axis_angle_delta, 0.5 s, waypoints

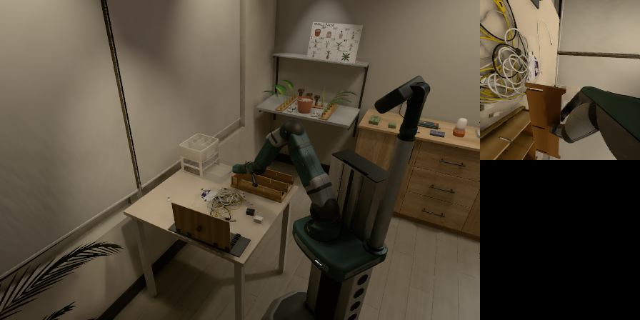R 102 -631 160, -46 -61 -64, 76 -65 7, 0, tips 15 39 124, 16 53 125, 6 45 63. Base. Camera 829 744 1151, -40 -76 -51, -89 46 0

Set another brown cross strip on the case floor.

position: -13.0 2.3 -0.7; rotation: 0.01 0.09 -1.00 11.2; gripper: 0.0; thumb: 0.1 1.0 -0.3; index: 0.2 -1.1 -0.4; middle: 0.0 0.0 0.0
base: 0.0 0.0 0.0
